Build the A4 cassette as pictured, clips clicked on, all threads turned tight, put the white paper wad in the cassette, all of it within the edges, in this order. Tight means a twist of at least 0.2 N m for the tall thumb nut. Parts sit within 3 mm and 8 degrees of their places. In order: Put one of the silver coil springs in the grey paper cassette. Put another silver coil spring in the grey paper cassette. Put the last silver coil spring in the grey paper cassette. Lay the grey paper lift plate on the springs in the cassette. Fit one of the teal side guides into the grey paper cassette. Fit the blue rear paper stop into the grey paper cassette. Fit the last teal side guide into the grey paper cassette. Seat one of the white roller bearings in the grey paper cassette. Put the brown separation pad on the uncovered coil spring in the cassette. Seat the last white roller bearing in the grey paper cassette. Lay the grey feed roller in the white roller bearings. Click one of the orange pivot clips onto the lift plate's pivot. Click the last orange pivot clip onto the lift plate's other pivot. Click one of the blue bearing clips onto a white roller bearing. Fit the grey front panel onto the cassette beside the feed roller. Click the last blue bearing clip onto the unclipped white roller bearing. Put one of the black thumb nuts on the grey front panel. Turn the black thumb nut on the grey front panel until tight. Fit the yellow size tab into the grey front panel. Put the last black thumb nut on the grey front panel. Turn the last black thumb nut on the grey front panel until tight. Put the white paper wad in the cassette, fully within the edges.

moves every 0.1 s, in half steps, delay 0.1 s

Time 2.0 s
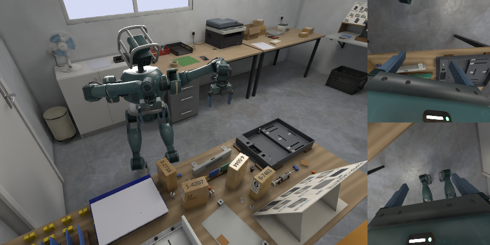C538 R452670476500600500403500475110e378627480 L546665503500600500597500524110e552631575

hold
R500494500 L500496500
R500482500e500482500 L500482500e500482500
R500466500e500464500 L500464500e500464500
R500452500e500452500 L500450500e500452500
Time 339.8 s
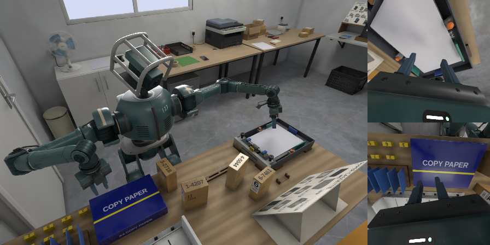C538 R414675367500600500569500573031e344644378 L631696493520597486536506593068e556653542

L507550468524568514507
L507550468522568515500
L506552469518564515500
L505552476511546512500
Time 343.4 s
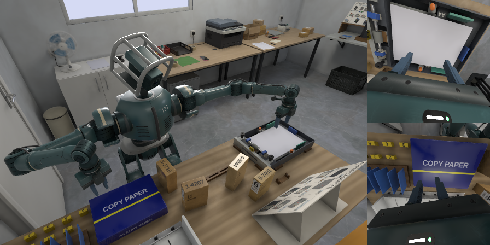C538 R414675367500600500569500573031e344644378 L635686483500600500587500550079e571644520

hold
hold
hold
hold
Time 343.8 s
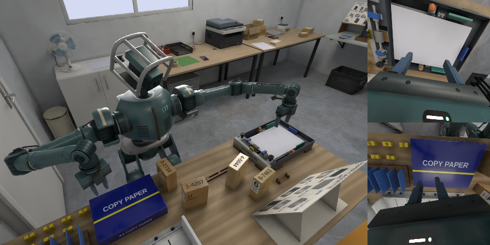C538 R414675367500600500569500573031e344644378 L635685483500600500587500550079e571644520

hold
hold
hold
hold
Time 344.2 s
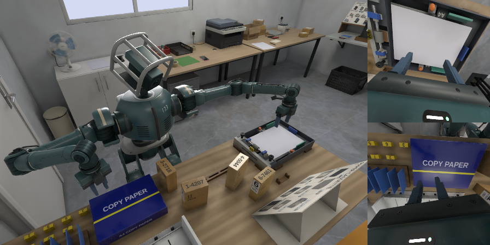C538 R414675367500600500569500573031e344644378 L635685483500600500587500550079e571644520

done
